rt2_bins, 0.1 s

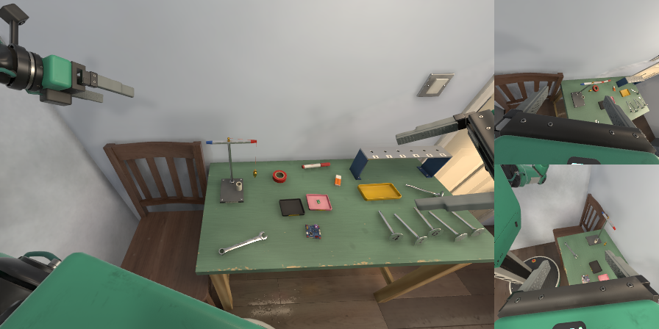R 417 -155 443, 3 80 -60, 96 14 24, 110. L 444 454 463, 76 -23 -61, -6 -96 28, 110. Camera 131 26 660, 68 22 -70, 31 -95 0

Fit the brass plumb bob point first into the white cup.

0 130 130 126 128 128 128 0 128 128 128 128 128 128 0
